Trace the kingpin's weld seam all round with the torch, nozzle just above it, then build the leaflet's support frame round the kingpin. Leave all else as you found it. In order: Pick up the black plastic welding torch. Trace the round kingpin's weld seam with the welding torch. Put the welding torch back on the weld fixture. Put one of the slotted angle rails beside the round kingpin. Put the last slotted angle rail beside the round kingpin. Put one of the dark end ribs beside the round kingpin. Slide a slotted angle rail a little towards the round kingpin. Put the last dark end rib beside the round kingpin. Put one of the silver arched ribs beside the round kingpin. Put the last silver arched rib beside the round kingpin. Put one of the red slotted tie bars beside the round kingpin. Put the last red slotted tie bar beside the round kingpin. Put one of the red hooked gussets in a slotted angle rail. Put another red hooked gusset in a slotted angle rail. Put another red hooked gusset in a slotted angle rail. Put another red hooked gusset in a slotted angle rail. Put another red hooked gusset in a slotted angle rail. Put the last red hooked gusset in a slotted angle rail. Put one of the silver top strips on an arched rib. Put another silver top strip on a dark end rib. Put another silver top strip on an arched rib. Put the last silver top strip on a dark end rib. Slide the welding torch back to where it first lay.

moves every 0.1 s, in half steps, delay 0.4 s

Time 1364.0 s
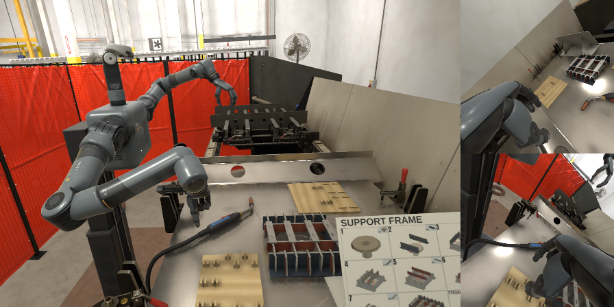C520 R470619425502600497501503600026t517517624i526575625m506543574r487540566e387590396 L494554587500600500405500530045t517484623i526422625m506423625r485422621e396532641

hold
hold
Ri500501501m500501501
Rt499495501i501507502m500501509
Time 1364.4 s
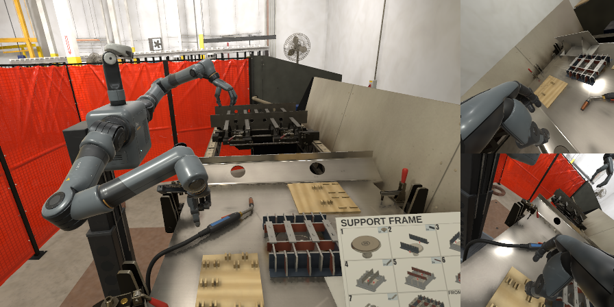C520 R470618425502600497501503600026t517517624i526575625m506543574r487540566e388590396 L492554587500600500405500530045t517484623i526422625m506423625r485422621e396532641

Rt499485501i501516502m500507527
Rt500477500i502525499m500532545
Rt500477497i502523496m500554539
Rt500483497m500550522
